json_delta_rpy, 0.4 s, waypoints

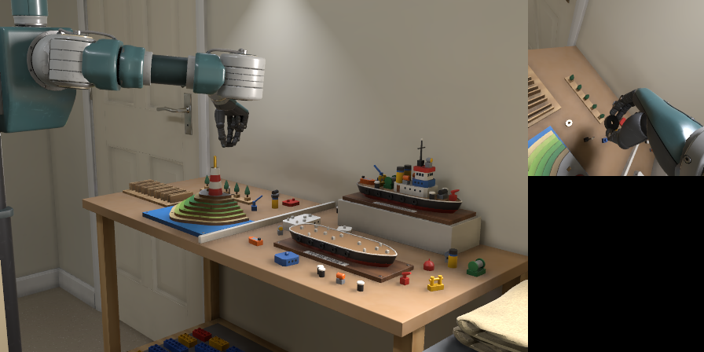R 575 -64 992, 0 -1 -100, 96 30 -1, 25, tips 15 26 124, 24 66 125, 6 65 125, -10 42 56, -22 42 51. Base. Camera -616 -1377 1279, 70 69 -21, 70 -71 0

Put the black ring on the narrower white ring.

{"arm": {"position": {"x": -95.8, "y": -56.0, "z": 19.2}, "rotation": {"roll": 0.5, "pitch": 0.7, "yaw": 9.2}, "grip": 0.11, "thumb": {"thumb_x": 1.0, "thumb_y": 14.2, "thumb_z": -3.3}, "index": {"index_x": -1.0, "index_y": -6.8, "index_z": -1.8}, "middle": {"middle_x": 0.6, "middle_y": -6.6, "middle_z": -1.9}, "ring": {"ring_x": -0.2, "ring_y": -0.6, "ring_z": 0.2}, "little": {"little_x": 0.4, "little_y": 0.0, "little_z": -0.1}}}
